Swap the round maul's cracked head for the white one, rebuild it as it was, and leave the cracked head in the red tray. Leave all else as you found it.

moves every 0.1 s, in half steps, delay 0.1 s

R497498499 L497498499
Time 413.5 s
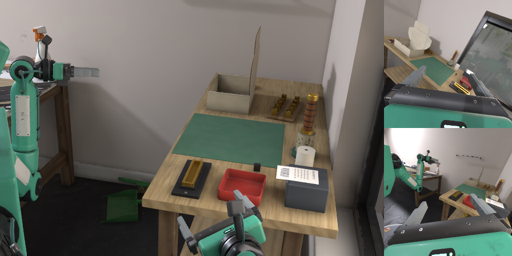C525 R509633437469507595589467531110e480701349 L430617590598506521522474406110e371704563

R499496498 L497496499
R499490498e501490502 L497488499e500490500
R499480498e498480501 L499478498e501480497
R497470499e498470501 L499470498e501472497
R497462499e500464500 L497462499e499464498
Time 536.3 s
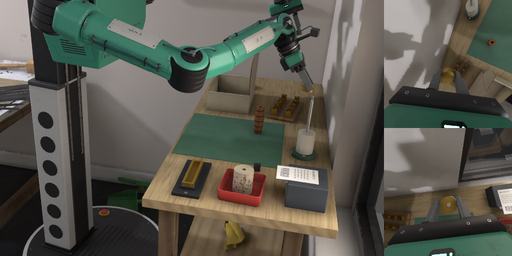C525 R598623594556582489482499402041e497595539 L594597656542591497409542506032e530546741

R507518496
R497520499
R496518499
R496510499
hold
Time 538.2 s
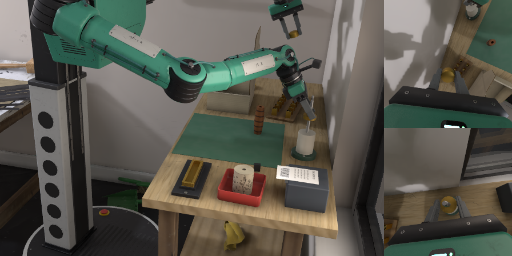C525 R602651593556582489482499402041e494607544 L594597656542591497409542506032e530546741

R497542497
R495524498
R496508499
hold
hold
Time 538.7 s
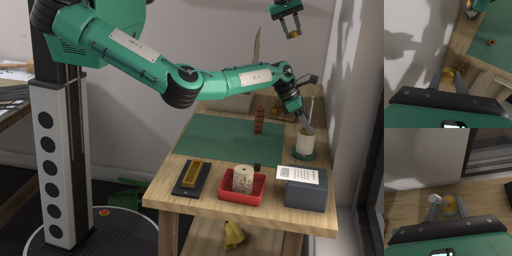C525 R602659593557582490482500402041e493609545 L594597656542591497409542506032e530546741

hold
R497502499500500500529
hold
hold
hold
R492488501
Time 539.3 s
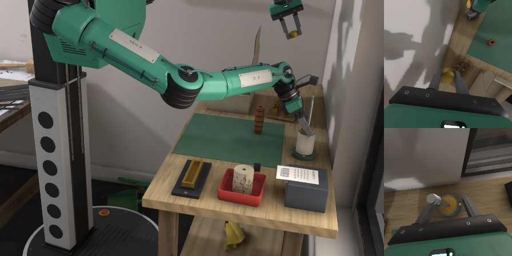C525 R602660593557582490482500402070e493610546 L594597656542591497409542506032e530546741

R482474502
R466464512501498502500
R450458528501498504500
R436462549502498506497
R430478566501498508500
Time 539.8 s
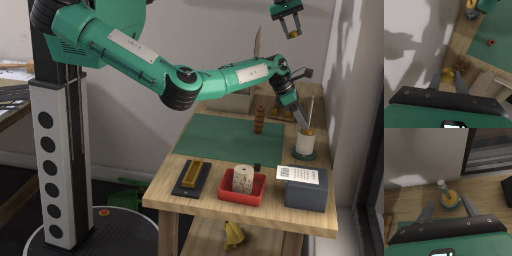C525 R594653597555583491483500401070e492610541 L594597656542591497409542506032e530546741

R427490578501496510497
R428494581501496510500
R428494581501496510500
R428496581501496510500e500518542
R429496577501498510496
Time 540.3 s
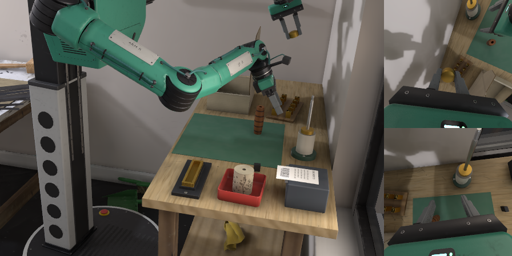C525 R575650618549587493487500401066e492613548 L594597656542591497409542506032e530546741

R432494574503498509500
R445494561503498508500
R458496544502498506500
R475498525501498504500
R488498508
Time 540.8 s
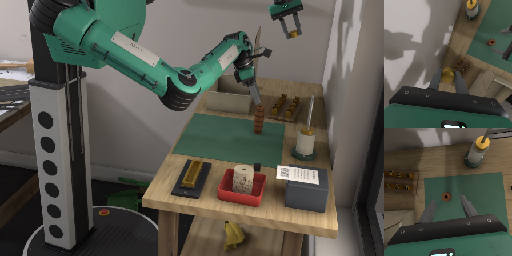C525 R561650634543590496489501401062e492615556 L594597656542591497409542506032e530546741

hold
hold
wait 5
R498498501
hold
R497498499
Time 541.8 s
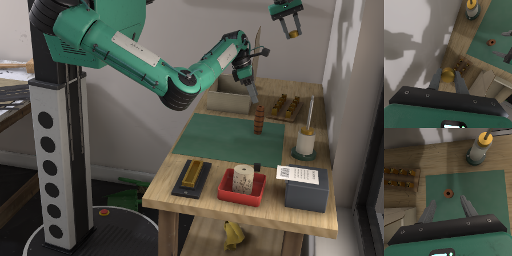C525 R561650634542591496489501401062e492615556 L594597656542591497409542506032e530546741

hold
R499500498
R504516499
R509534497
R517552494498500501500
R521560495
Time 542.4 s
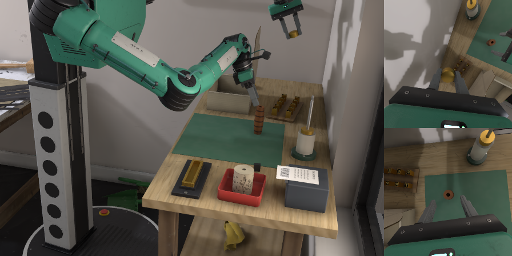C525 R563655634542591496489500401062e491617557 L594597656542591497409542506032e530546741

R522562497500502500500
R520558495
R515546495500500500500
R511530496
R504514499
